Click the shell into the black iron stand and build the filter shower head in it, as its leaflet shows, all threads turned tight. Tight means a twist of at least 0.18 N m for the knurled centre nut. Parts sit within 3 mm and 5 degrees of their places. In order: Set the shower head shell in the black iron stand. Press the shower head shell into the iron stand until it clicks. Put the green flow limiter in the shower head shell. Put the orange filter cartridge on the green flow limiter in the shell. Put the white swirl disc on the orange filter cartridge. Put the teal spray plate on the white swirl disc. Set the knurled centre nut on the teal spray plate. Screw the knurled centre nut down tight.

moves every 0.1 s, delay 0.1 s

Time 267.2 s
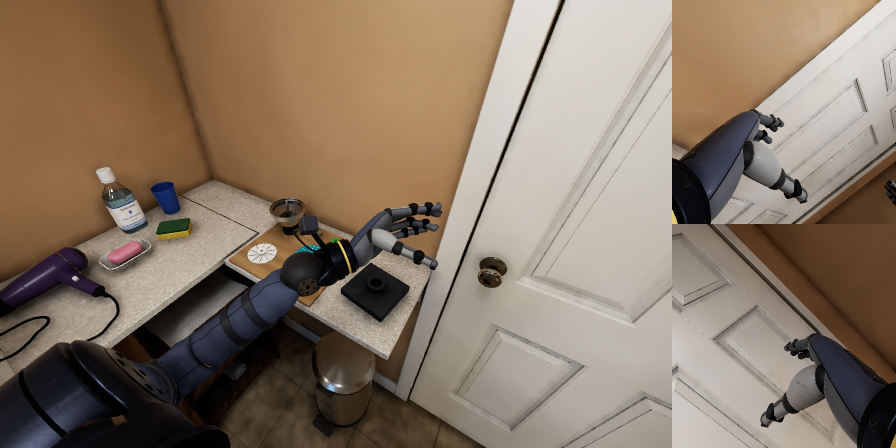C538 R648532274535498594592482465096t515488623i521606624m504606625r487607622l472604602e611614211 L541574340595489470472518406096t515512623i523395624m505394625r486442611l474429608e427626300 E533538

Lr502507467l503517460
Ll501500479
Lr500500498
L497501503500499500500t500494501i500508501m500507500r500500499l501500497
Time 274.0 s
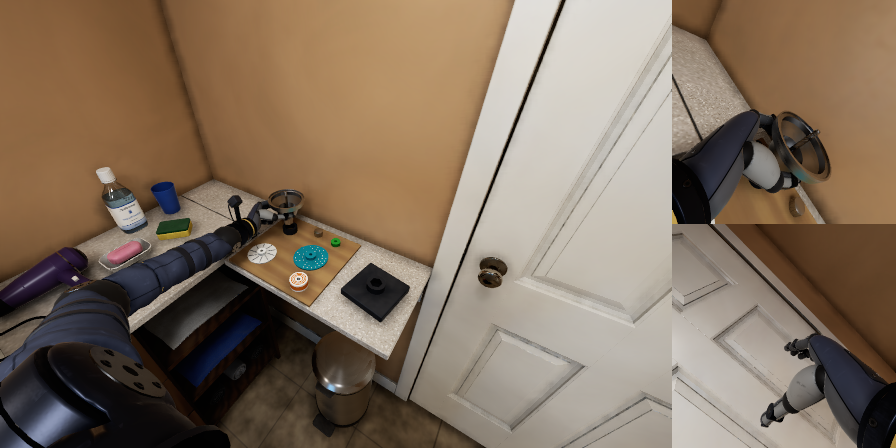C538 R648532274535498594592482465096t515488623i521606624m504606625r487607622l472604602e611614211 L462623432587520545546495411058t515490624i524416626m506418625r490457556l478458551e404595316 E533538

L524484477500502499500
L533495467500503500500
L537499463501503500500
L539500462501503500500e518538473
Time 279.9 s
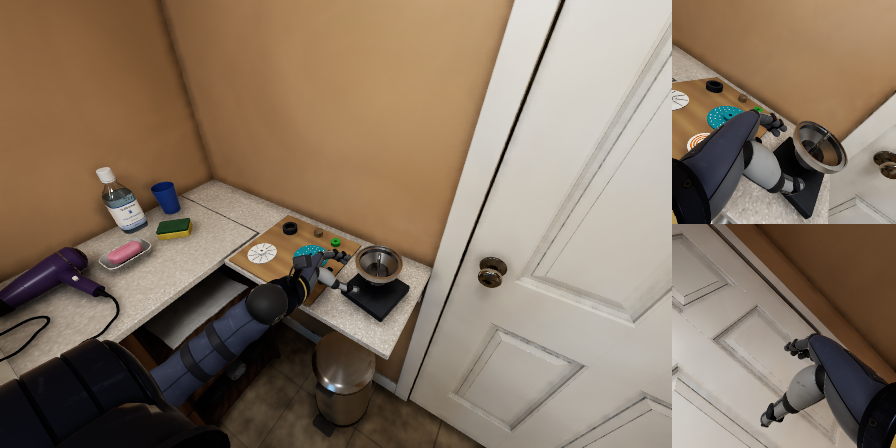C538 R648532274535498594592482465096t515488623i521606624m504606625r487607622l472604602e611614211 L509623364583553518518506402078t515500624i524407626m506407625r490460566l479461559e412624284 E533538

L503484501500507517500
L503483501500507517500
L503484501500507518500e498474541
L505486502501507518500e504476540
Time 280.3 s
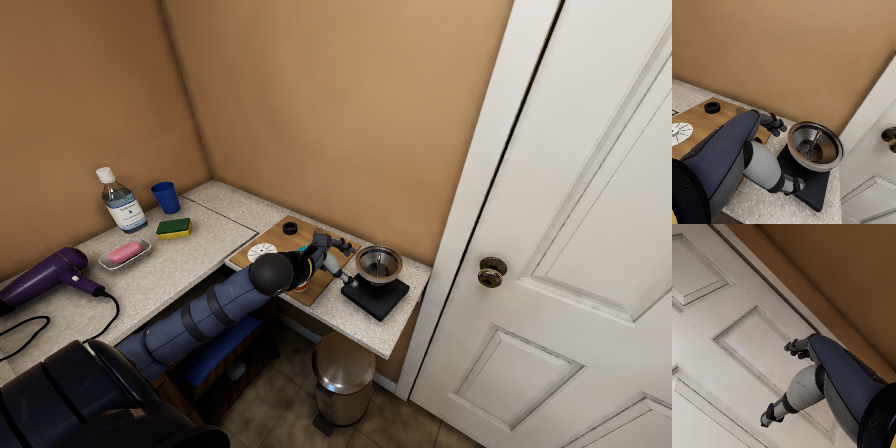C538 R648532274535498594592482465096t515488623i521606624m504606625r487607622l472604602e611614211 L510618364570570511507509401078t515500624i524407626m506407625r490460566l479461559e409617298 E533538

L507488503501507517500
L512491504500507517500
L517495505500506517500
L520498505500506517500
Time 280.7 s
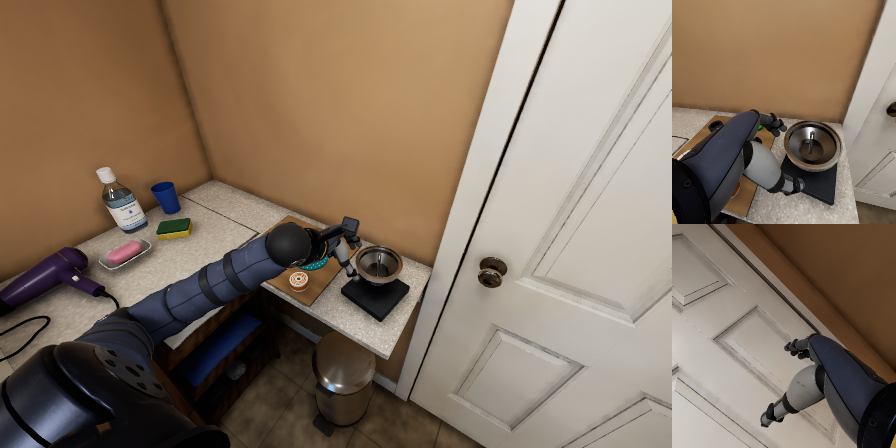C538 R648532274535498594592482465096t515488623i521606624m504606625r487607622l472604602e611614211 L513614365550586506494510401078t515500624i524407626m506407625r490460566l479461559e414608314 E533538

L520499506500507518500
L520498506501507518500
L520498506501507517500
L520499505500507516500
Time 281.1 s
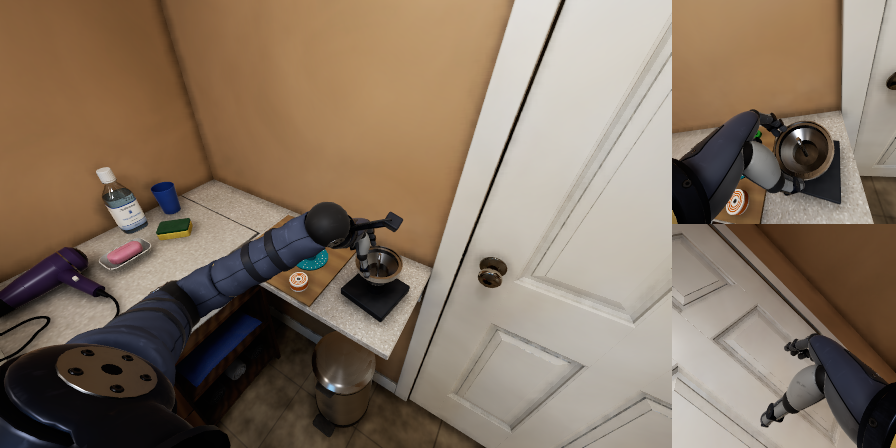C538 R648532274535498594592482465096t515488623i521606624m504606625r487607622l472604602e611614211 L522614368523597502480507402078t515500624i524407626m506407625r490460566l479461559e434605328 E533538

L519500505500506516500
L515502504501505514500
L508505502501504510500
L502506500500502506500
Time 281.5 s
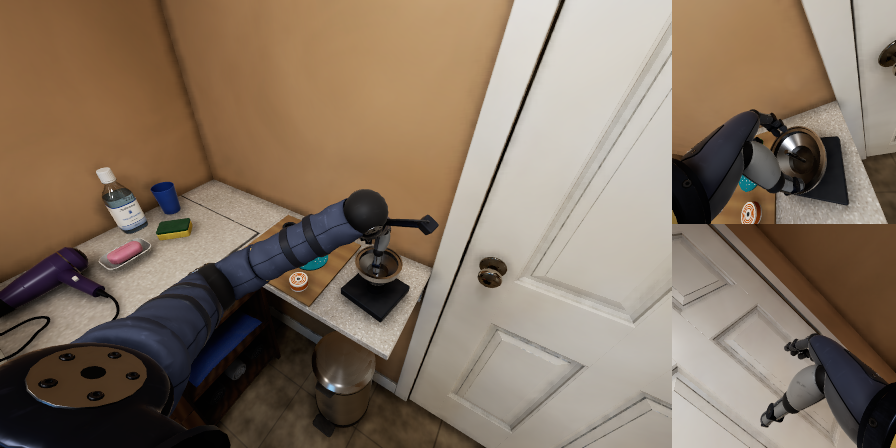C538 R648532274535498594592483465096t515488623i521606624m504606625r487607622l472604602e610614211 L527615370502600502472502404078t515500624i524407626m506407625r490460566l479461559e446602334 E533538

hold
L500500500
hold
hold
hold
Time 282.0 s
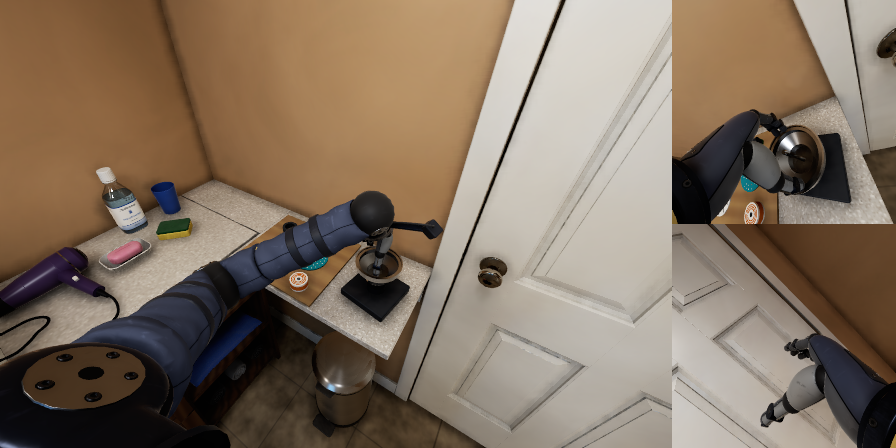C538 R648532274535498594592482465096t515488623i521606624m504606625r487607622l472604602e611614211 L527616370500600502471502404078t515500624i524407626m506407625r490460566l479461560e447602334 E533538

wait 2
L500501499
L500503499
L500505499
L500505499
L500505500
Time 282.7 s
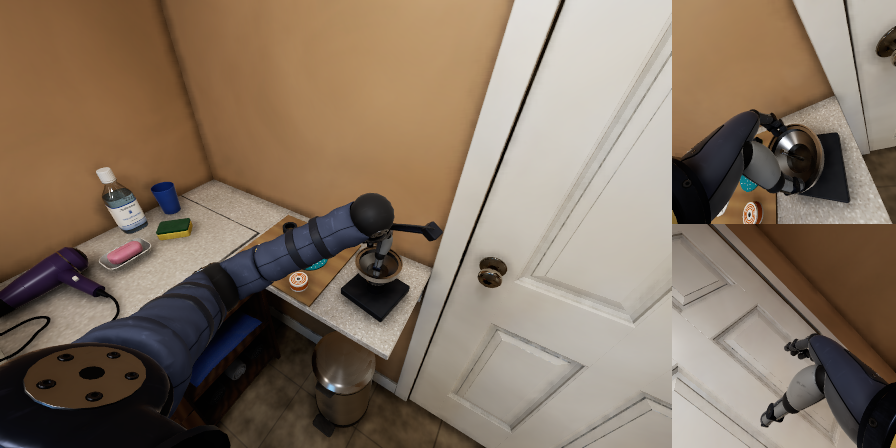C538 R648532274535498594592482465096t515488623i521606624m504606625r487607622l472604602e611614211 L527618369500600502471502404078t515500624i524407626m506407625r490460566l479461559e446602333 E533538

L500506500
L500508499
L500510499
L499512500
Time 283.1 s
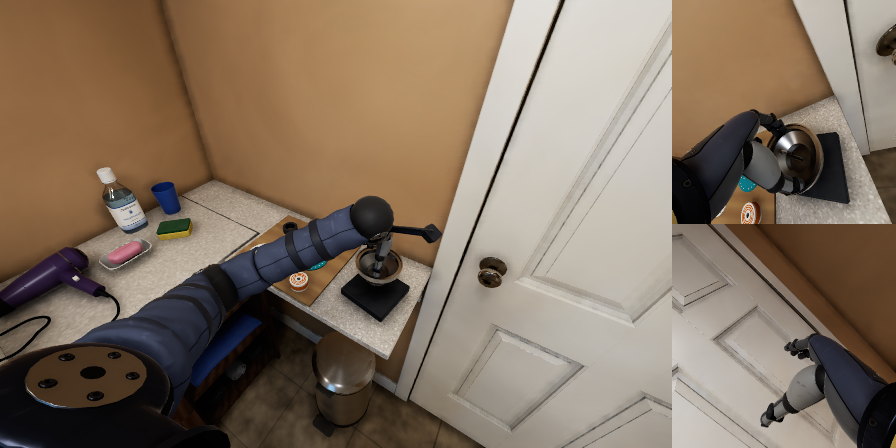C538 R648532274535498594592482465096t515488623i521606624m504606625r487607622l472604602e611614211 L527618370501600502472502404078t515500624i523407626m506407625r490460566l479461559e446603334 E533538

L499514500
L499516500t500499500m500499501
L499518500
L499521500i501498499
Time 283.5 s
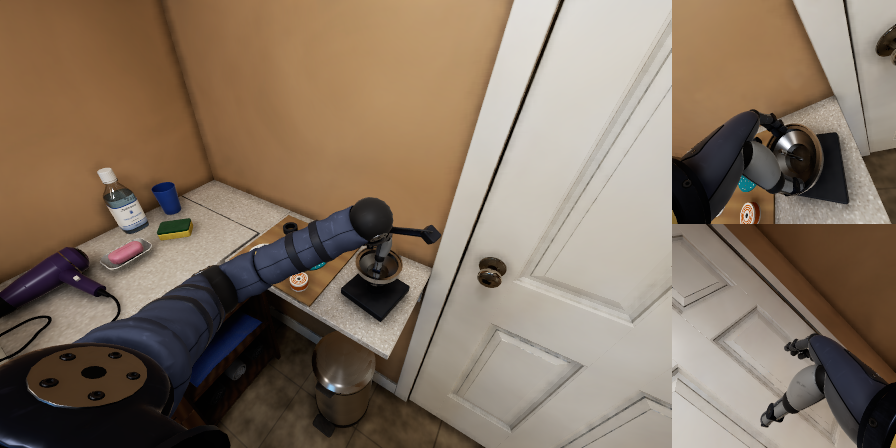C538 R648532274535498594592483465096t515488623i521606624m504606625r487607622l472604602e611614212 L527619370501600502472502404078t515500624i523408626m506407625r490460566l479461560e446603334 E533538

L500502503500500500500
L500502501
L500503501500500500500
L499503499i500499500
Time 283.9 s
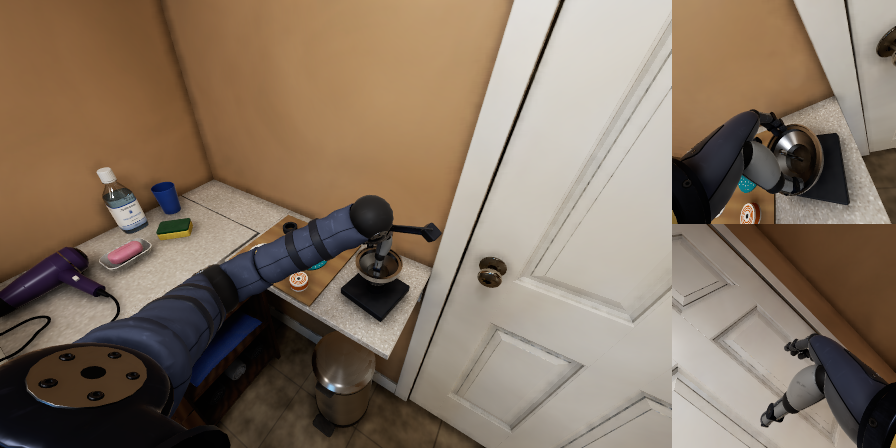C538 R648532274535498594592483465096t515488623i521606624m504606625r487607622l472604602e611614210 L527618370501600502472502404077t515500624i524408625m506407625r490460566l479461560e446603333 E533538

hold
hold
L499490499500501501500i500500501
L498478501t500496500i500506501m500504500
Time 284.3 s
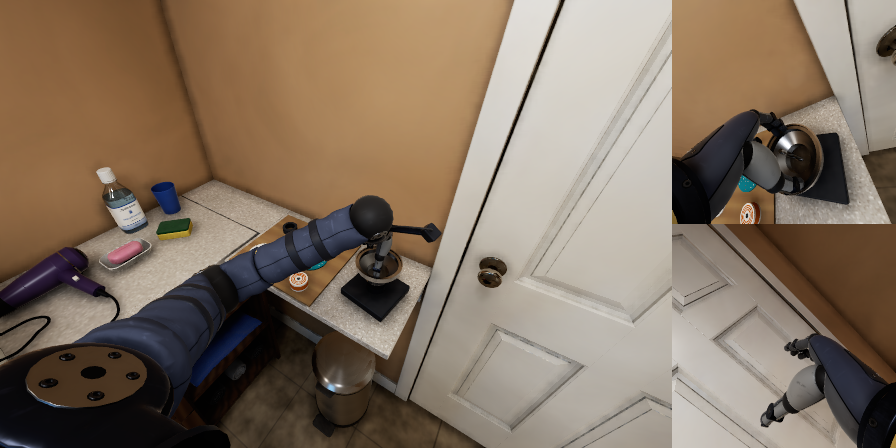C538 R648532274535498594592482465096t515488623i521606624m504606625r487607622l472604602e611614211 L527618370501600501471501404077t515499624i524407625m506406626r490460566l479461560e447602334 E533538

L492477514t500488500i500513500m500512500
L484485527501501500500t500488500i500511500m500512500
L477496539t500489500i500511500m500512500
L473507546500502500500t500495500i499503500m500503499
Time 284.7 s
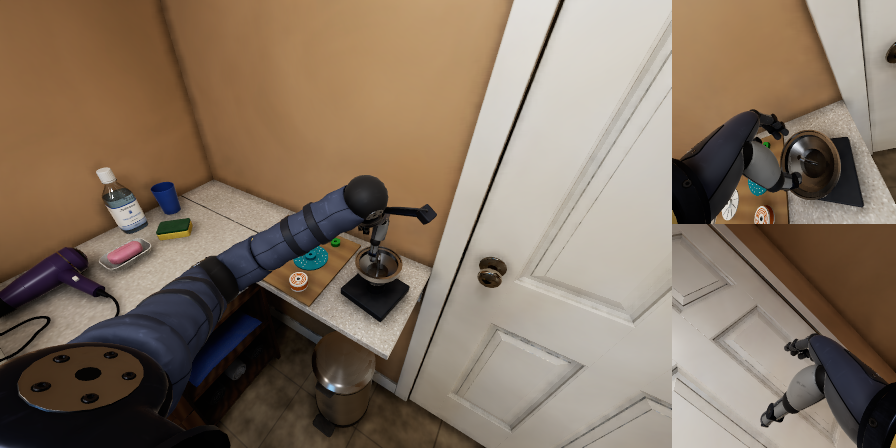C538 R648532274535498594592483465096t515488623i521606624m504606625r487607622l472604602e611614211 L522610378500600502470502405055t515488624i524419625m506418626r490460566l479461560e443598336 E533538

L472516547t501484498i499508499m500507498r500500498l500500498
L474520545500502500500t500497500i500502500m500503500r500500501l501500500
L476526542t500495500i500505500m500505500r499500500
L477532539501501500500t499505501i500499500m500500501r500500501l500500501
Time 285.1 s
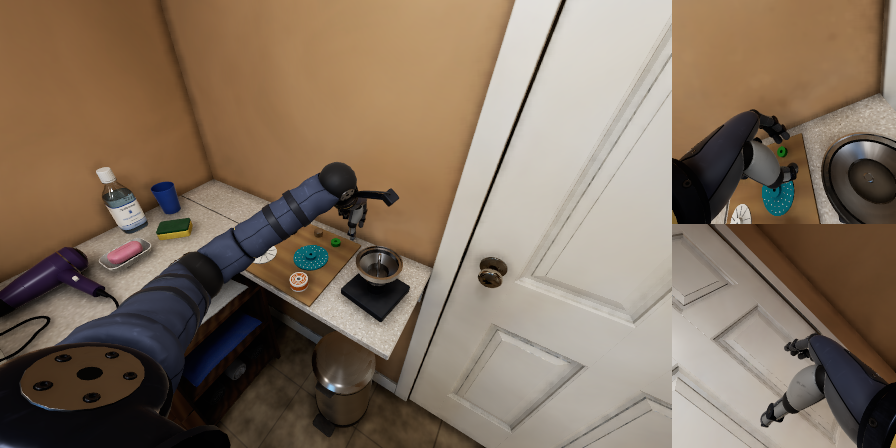C538 R648532274535498594592482465096t515488623i521606624m504606625r487607622l472604602e611614211 L512616395500600501468501405037t516477624i523425625m506424624r490460565l479461559e438596335 E533538

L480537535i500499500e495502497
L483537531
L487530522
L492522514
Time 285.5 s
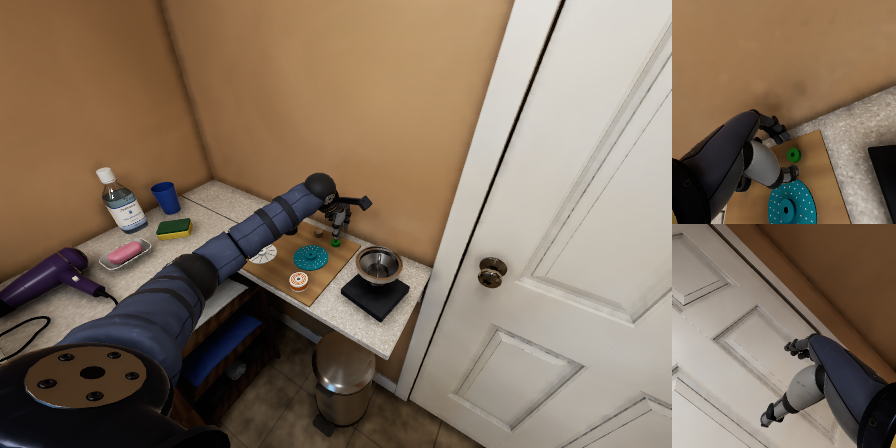C538 R648532274535498594592482465096t515488623i521606624m504606625r487607622l472604602e611614210 L503633412500600501467501406042t515482625i523424625m506424625r490460566l478461560e437598334 E533538

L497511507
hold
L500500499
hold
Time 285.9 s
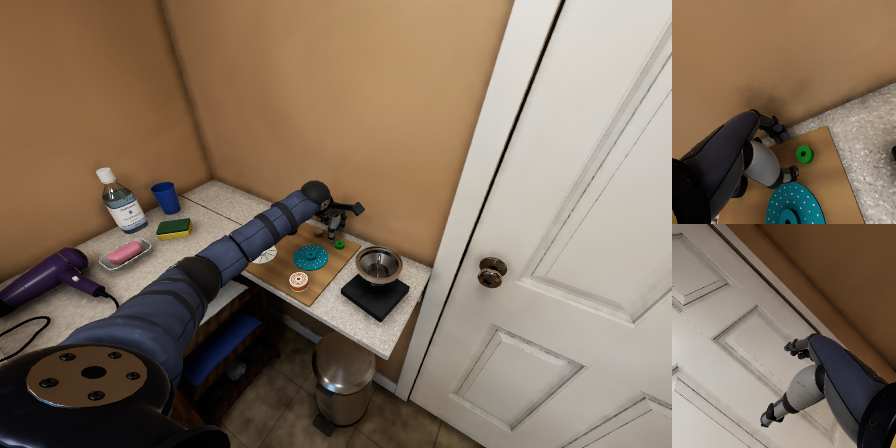C538 R648532274535498594592482465096t515488623i521606624m504606625r487607622l472604602e611614211 L501637415500600502467502406042t515482625i523424625m506424625r490460566l478461560e437599334 E533538

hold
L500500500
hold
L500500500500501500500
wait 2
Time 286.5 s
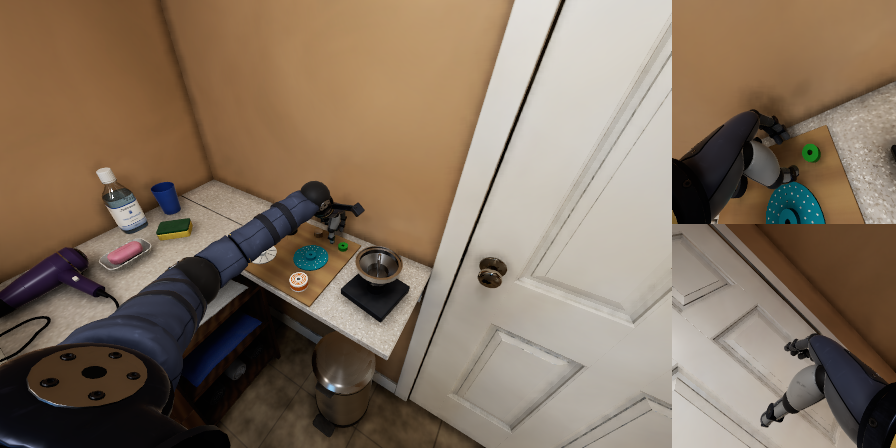C538 R648532274535498594592482465096t515488623i521606624m504606625r487607622l472604602e611614211 L501637415500600502466502406042t515482625i523424625m506424625r490460566l478461560e437599334 E533538

L507499495500501500500
L513498490500502499500
L514498489500502499500
L511498491500502500500
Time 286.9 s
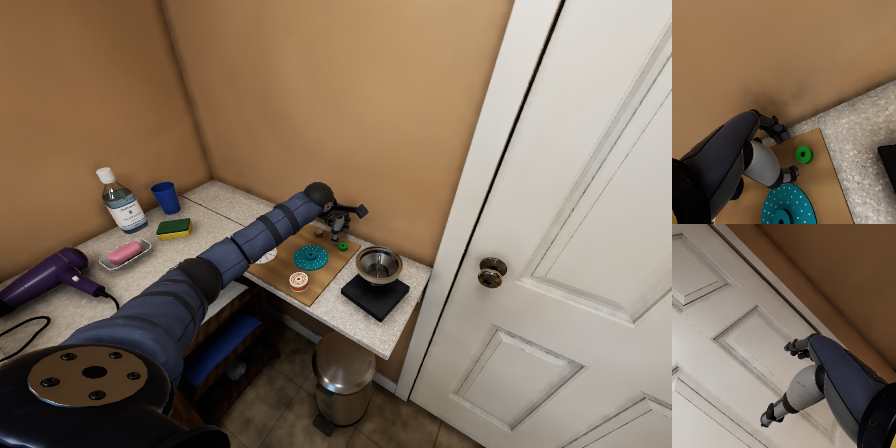C538 R648532274535498594592482465096t515488623i521606624m504606625r487607622l472604602e611614211 L505636412501600502464502407042t515482625i523424625m506424625r490460566l478461560e437599333 E533538

L506499495
hold
hold
hold
hold
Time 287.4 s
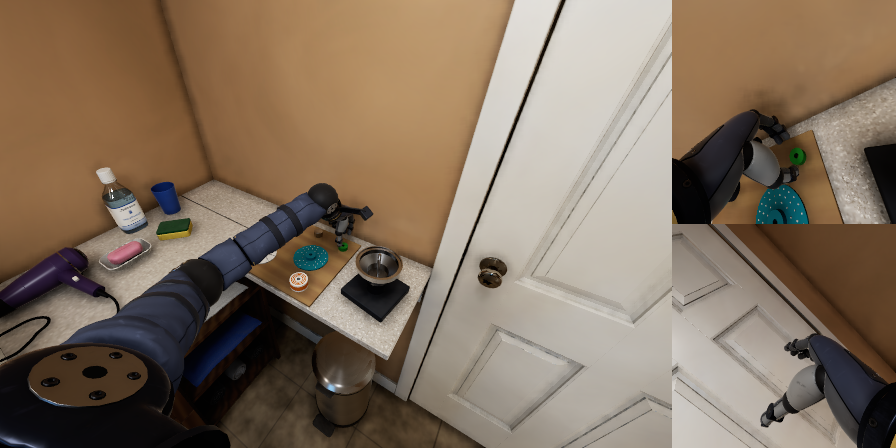C538 R648532274535498594592482465096t515488623i521606624m504606625r487607622l472604602e611614210 L507636410500600502463502407042t515482625i523424625m506424625r490460566l478461560e438600333 E533538

L501510500
L501520500
L500523500499501500500
L500519500
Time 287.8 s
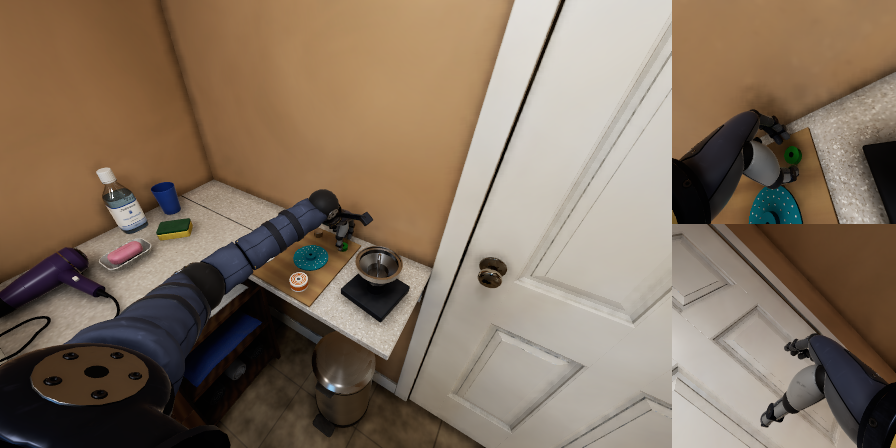C538 R648532274535498594592482465096t515488623i521606624m504606625r487607622l472604602e611614211 L507643410500600501462501407042t515482625i523424625m506424625r490460566l478461560e439602332 E533538

L500510499500500499500
hold
L499502500
Lt501501500
